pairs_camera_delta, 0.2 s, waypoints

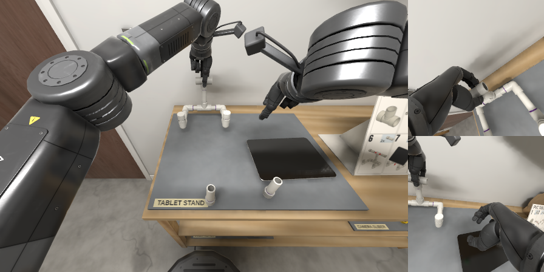R 168 -73 366, -12 46 88, 53 -72 45, 39, tips 15 20 124, 23 74 125, 7 74 125, -10 40 66, -21 39 60. L 2 -212 532, -4 75 66, -1 66 -75, 18, tips 16 -29 124, 24 -61 125, 6 -62 126, -10 -43 56, -22 -42 51. Base. Head 0 35. Camera 409, 0 -71 -71

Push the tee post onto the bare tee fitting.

R: position x=-1 y=+0 z=-1 rotation rx=+0.0 ry=+0.0 rz=-0.1 thumb thumb_x=+0 thumb_y=+0 thumb_z=+0 index index_x=+0 index_y=+0 index_z=+0 middle middle_x=+0 middle_y=+0 middle_z=+0 ring ring_x=+0 ring_y=+1 ring_z=-1 little little_x=+0 little_y=+0 little_z=+0 | L: position x=+3 y=+10 z=+15 rotation rx=-0.1 ry=-0.8 rz=-0.7 grip=-15 thumb thumb_x=+1 thumb_y=-19 thumb_z=-6 index index_x=-1 index_y=+6 index_z=-2 middle middle_x=+0 middle_y=+10 middle_z=-4 ring ring_x=+0 ring_y=+0 ring_z=+0 little little_x=+0 little_y=+0 little_z=+0 | base forward=+0 left=+0 turn_left=+0.0 | head pan=-0.2 tilt=+0.1
